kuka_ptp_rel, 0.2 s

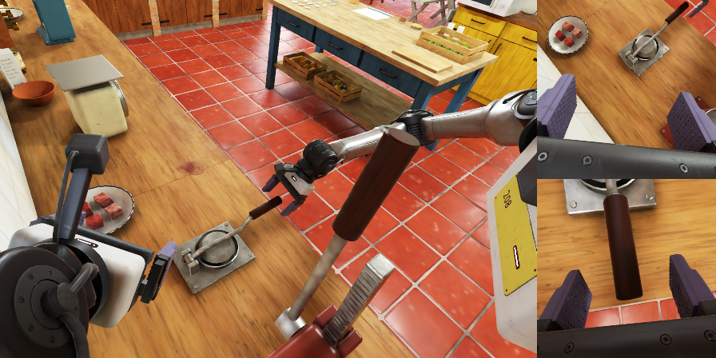R joints 33 42 -58 106 -134 49 -13, 505 -140 970, 42 48 -77, 87 -46 19, 80. L joints 52 55 -23 103 -82 84 -45, 539 311 1324, 33 -67 -66, -94 -24 -22, 94. Torso joints 512. Base. Camera 337 423 1624, 24 -67 -70, -90 -42 9

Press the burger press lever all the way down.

R: PTP_REL {A1 0.66, A2 3.81, A3 2.00, A4 7.36, A5 1.36, A6 4.07, A7 2.89}
R: GRIP(87.9)
